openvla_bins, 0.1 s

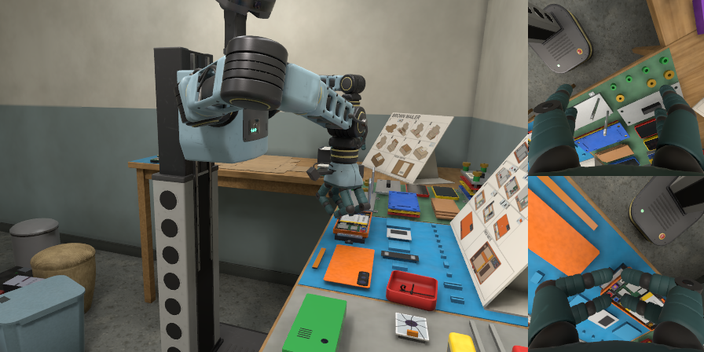R 174 98 815, -1 98 22, -43 -20 88, 8, tips 19 -11 108, 19 13 108, -19 13 108, -19 -13 108. L 304 -103 1285, -2 98 21, 76 -12 64, 112, tips 19 66 131, 19 -66 131, -19 -66 131, -19 66 131. Base. Camera 321, 1 -98 -21

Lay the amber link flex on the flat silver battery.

124 131 123 127 116 126 20 128 127 129 128 129 129 128 129 129 128 127 129 128 128 128 128 128 128 255 128 128 128 128 128 128 128 128 128 128 128 128 128 128 128
